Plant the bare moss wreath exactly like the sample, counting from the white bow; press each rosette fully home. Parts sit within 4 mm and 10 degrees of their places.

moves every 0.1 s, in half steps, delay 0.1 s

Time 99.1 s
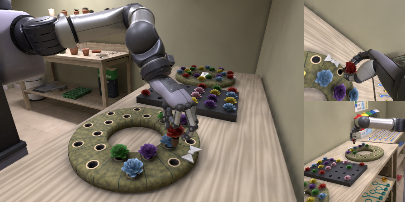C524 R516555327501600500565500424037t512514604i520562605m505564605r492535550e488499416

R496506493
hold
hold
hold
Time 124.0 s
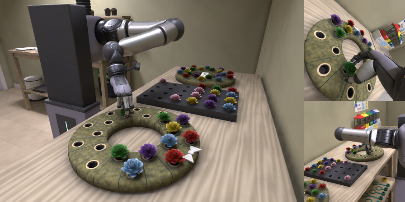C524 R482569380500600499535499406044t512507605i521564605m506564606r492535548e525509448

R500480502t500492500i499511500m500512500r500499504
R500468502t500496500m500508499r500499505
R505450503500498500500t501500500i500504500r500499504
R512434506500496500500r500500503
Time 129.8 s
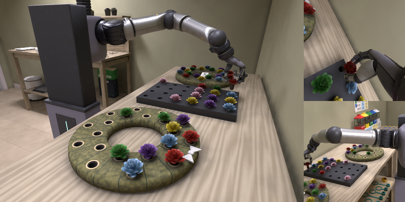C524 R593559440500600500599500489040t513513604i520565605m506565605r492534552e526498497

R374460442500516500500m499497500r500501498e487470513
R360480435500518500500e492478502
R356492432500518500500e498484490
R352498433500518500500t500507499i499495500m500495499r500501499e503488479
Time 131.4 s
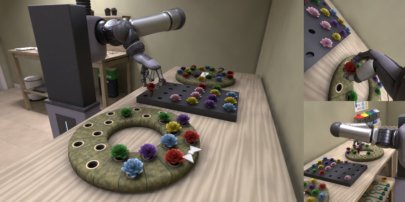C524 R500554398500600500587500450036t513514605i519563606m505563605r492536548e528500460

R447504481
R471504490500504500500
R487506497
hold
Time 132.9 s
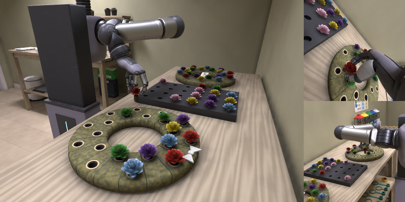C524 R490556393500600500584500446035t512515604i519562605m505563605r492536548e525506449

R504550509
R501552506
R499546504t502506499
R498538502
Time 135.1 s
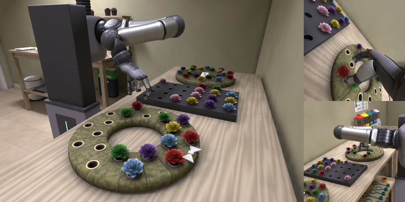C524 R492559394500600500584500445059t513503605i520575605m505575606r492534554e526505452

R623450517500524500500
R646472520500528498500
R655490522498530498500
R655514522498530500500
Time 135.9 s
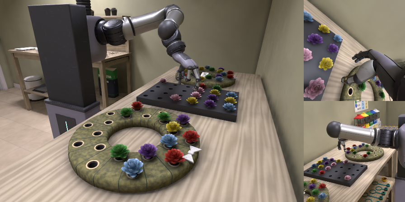C524 R538554400499600500564501423059t513503605i520575605m505575606r492534555e527493488

R591544512498518498500
R572526508498514498500
R551514507500510498500
R530508504
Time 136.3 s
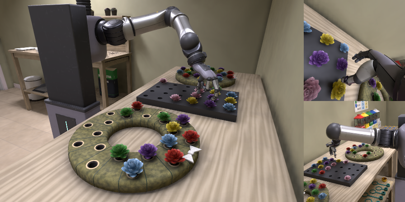C524 R555563402499600500555500416059t513503605i520575605m505575606r492534555e527495490

R511506502
R500504502
hold
hold
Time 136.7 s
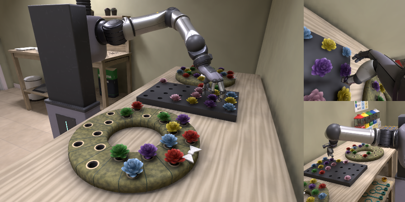C524 R559565403500600500552500415059t513503605i520575605m505575606r492534555e527496489

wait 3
R498498500
hold
hold
R494522501t500505500i500495500m500495500
R490540502500502500500
R490540502i500495500m500495500
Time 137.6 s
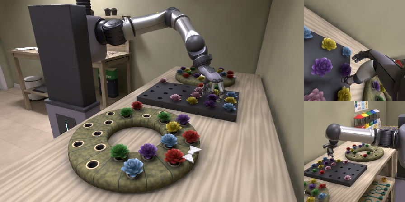C524 R559565402500600500552500415059t513503605i520575605m505575606r492534555e527496489

R495524503t500504500i500495500m500495500
R498508502t499504500i500495500m500495500
Rt499504500i500499500m500495500
Rt500504500i500501500m500500499
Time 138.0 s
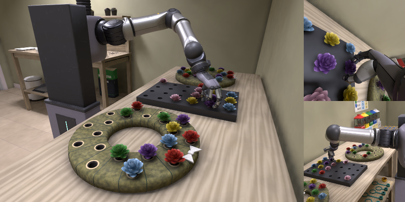C524 R558571403500600500552500414046t513510605i520568605m505568606r492534555e528497488

Rt500499500
Rt500503500i499497500m500497499
R498494500t500506499i499495499m500494499r500500498
R498482500m500495500
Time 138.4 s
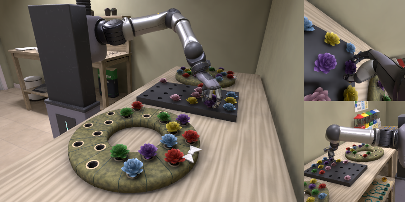C524 R558571403500600500552500414045t512511605i520569605m505568605r492534555e528497488

R496464501t500507499i500496500m500496500r500500497
R492440502500502500500
R484422500500506500500t501507499m500496499r500500498
R457414491500516500500t501507499m500495499r500500498
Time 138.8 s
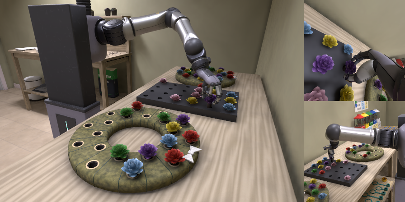C524 R557566403500600500552500414041t512512604i520566605m505566605r492534553e527496489

R427416484500528500500
R395436479500542500500t500507500i500496500r500500498
R375460475500550500500
R365482473500554500500e504510499
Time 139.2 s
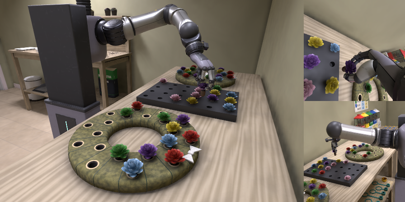C524 R550554401500600500542500409039t513513604i520566605m505565605r492534551e525492493

R362494472500556500500r500501499
R360498472500556500500
R361498474500556502500
R361498474500556502500
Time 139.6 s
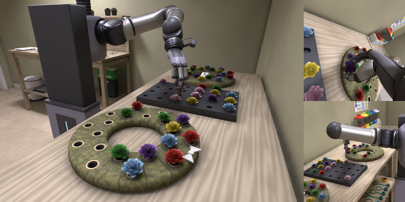C524 R524551395500600500507500400038t513514605i520565606m505564605r492534549e526493491

R361500476500556502500r500501499
R359506476498556500500t500508499i500496499m500495499
R362512478498556500500
R367518481500554500500
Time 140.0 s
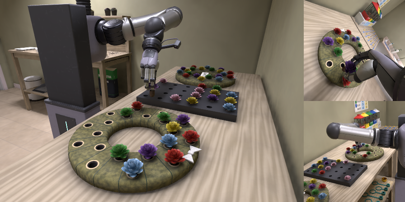C524 R500551391500600500474500403037t513514605i520564606m505564605r492535548e528496483

R373518482500552502500
R390516486500544502500
R407512488500538502500
R431506493498528500500
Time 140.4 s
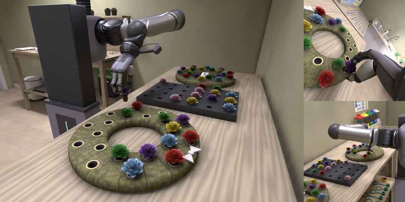C524 R478554387500600500445500416036t513514605i520564605m505563605r492536548e529500470

R450502495498520500500
R471504498
R486506501
hold
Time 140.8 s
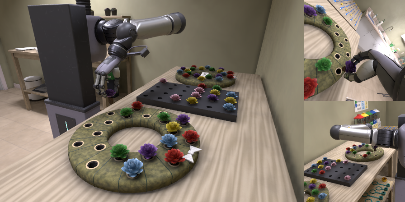C524 R469555386500600500435500424036t513515605i520563605m505563605r492536548e529503462

R498502502
hold
hold
R497518503
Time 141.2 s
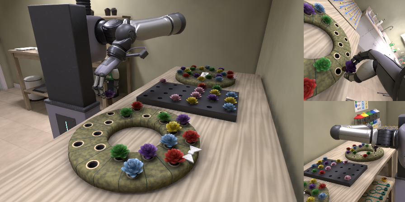C524 R468556386500600500434500425036t513515604i520563605m505563605r492536548e529503462

R493536506
R493552506
R497552505
R498548502
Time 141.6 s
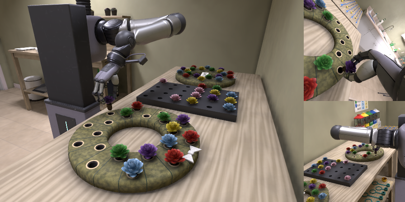C524 R467562386500600500434499425036t513515605i520563605m505563605r492536548e529503461

R498538502
R498528502
R498518502
R500510502
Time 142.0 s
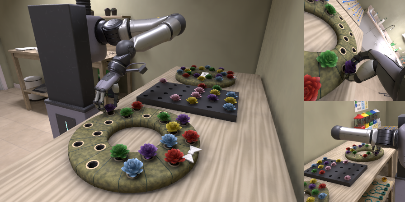C524 R467568386499600500434499425038t513513605i520564605m505564605r492536548e528504459

R498504502t500507499
Rt500506499i499497500m500496499r500500501
Rt500508499
Rt500509499
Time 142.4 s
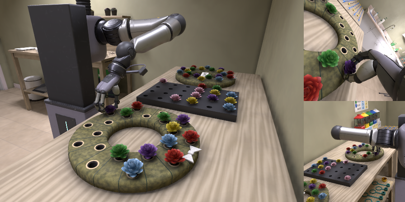C524 R467570386500600500434499425040t513511605i520565605m505564605r492536548e528504458

Rt500508500m500497500
R498498502t500503500i500499500m500499500
Rt500499500i500501500m500501500
R498496502t500498500i500502500m500502500
Rt500497500i500503500m500503500
R498494502t500496500i500504500m500504500
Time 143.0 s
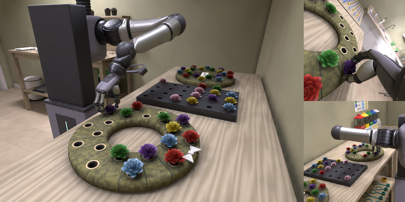C524 R467570386500600500434499425044t513509605i520567605m505566605r492536549e528504458

R498490502t500494500i500508500m500509500r500499503
R498482502t500496500r500499504
R500470502r500499504
R503452503r500499504
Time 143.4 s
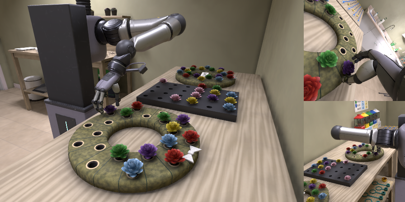C524 R467568386499600500434499425058t513504605i520575606m505574605r492535552e528504459

R509436504500498500500
R528420506500490500500
R553416508500480500500
R587426513500466500500
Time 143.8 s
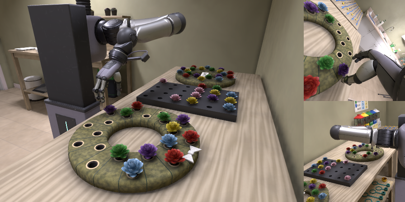C524 R470557386500600500437499423059t513503605i520575605m505575605r492534555e529503463

R615446517500456500500
R634468523500448500500
R643486525500444500500
R645494527502444500500
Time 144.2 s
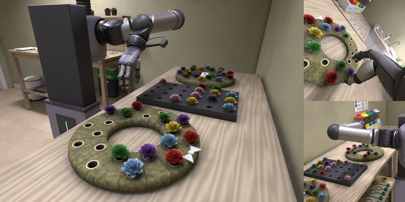C524 R490548389499600499459499409059t513503605i520575605m505575605r492534555e529499476

R643498527502444500500
R644498529502444498500
R642500531500444498500
R643498533500444498500
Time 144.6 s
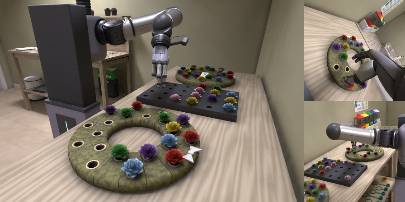C524 R512548393499600500487500401059t513503605i520575605m505575605r492534555e527495489

R643498535500446498500e490494529
R644498537500446498500e493496522
R642504538500444500500e496498511
R640522538500444500500e500498500
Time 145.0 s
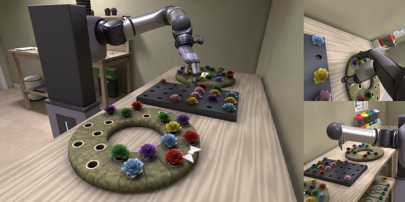C524 R540548399500600500524500403059t513503605i520575605m505575605r492534555e525494495

R635544537500446500500e505504487
R627562535502450498500e509510477
R618570533502454498500
R603560530500460498500
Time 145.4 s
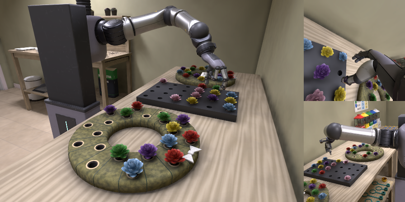C524 R563556406499600500553500415059t513503605i520575605m505575605r492534555e526494494

R586546526500466498500
R566526518500474498500
R546514514500480498500
R526508508
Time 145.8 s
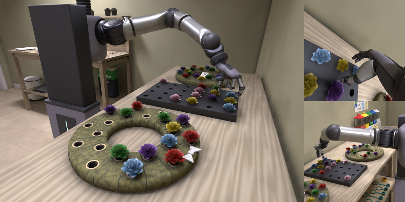C524 R578564410500600500569500427059t513503605i520575605m505575605r492534555e528497489

R509508504
hold
hold
hold
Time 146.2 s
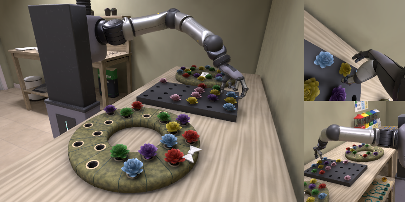C524 R581565410500600499571500430059t513503605i520575605m505575605r492534555e528497487

hold
R497520503t500504500i500496500m500495500
R497540505
R497540505i500496500m500495500
Rt500504500i500495500m500495500
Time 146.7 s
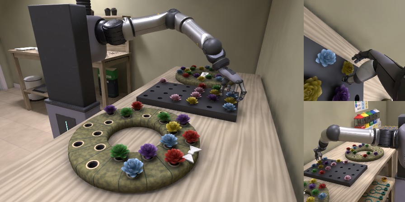C524 R580568411500600499571500430054t513506605i520572605m505572605r492534555e528498487

R497506503t500504500m500495500
Ri500495500m500499500
Rt500504500i500495500m500501500
Rt500504500i499500500
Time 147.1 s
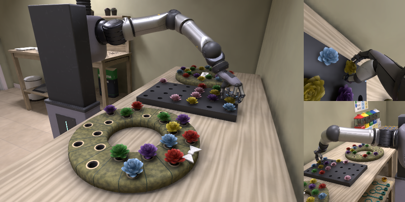C524 R580571411500600499571499430045t513510605i521568606m505569605r492534555e529499486

Rt500504500
R498496500t500500499
R498482500t500502500i500496500m500497500
R498464500t500505499i500494499m500496499r500500498
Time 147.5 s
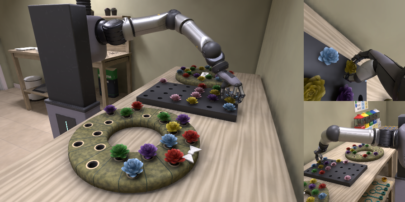C524 R580571411500600499571500430044t513512604i520569606m505570605r492534555e529499486

R494442499t500506499
R485426497500502500500t500508499m500497499r500500497e494486518
R460416488500510500500m500497500
R431416477500518500500i500496500r500500498
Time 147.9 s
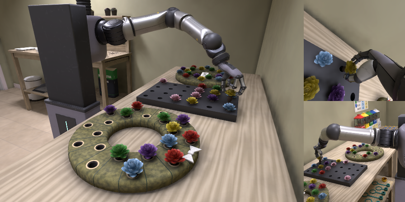C524 R580563411500600499571499430041t513513604i520566605m505567605r492534553e528496488

R398434466500528500500r500500498
R371458455500536500500r500500498
R356480451500540500500
R351492448500542500500t501507500i499495500m500497500r500501498e500496492
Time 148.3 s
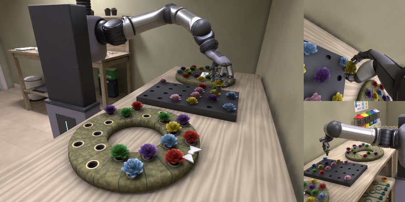C524 R562551404500600499558499418039t512514604i520566605m505567605r492534550e526492492

R349498448500542502500e504502483
R347500448500542502500e508508472
R347504448500542502500
R349508448500542500500
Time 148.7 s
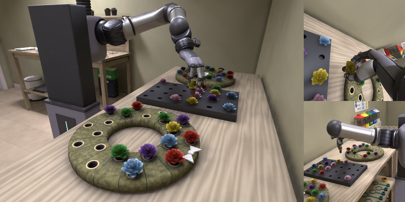C524 R536551395500600500536500407038t513515605i520565606m505566605r492535549e526491489

R358516450500540500500
R367520454500538500500
R385518462500532500500
R403512469498528500500t501508498i500495499m500496499r499501499
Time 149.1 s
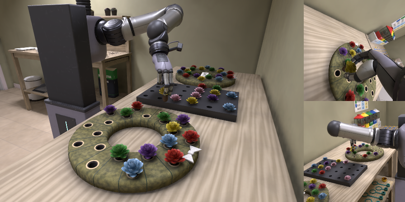C524 R512554386500600500513500401037t513515605i520565606m505566605r492535549e528493480

R425508478498520502500
R447504483498514502500
R470504493500508500500
R487506497500504500500
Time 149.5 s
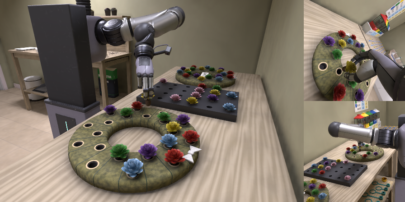C524 R499555382500600500501500400036t513516604i520564605m505565605r491536548e529496471

hold
R498502502
hold
hold
hold
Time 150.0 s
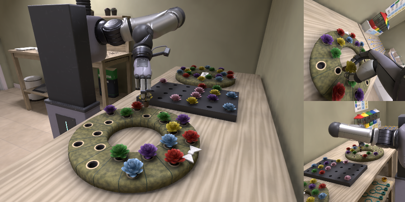C524 R498556382500600500500500400035t513516604i520564605m505565605r491536548e529497470

hold
hold
hold
R500498502
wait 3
R501518504
R505536505
R505550505
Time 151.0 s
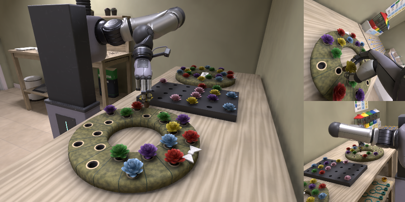C524 R499558382500600500500500400035t513516604i520564605m505564605r491536548e529497470

R503552503
R498546502
R498538502
R498528502
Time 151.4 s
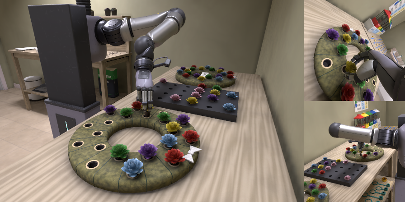C524 R499566382499600500500500400035t513516604i520564605m505564605r491536548e529498468

R500520502
hold
hold
hold
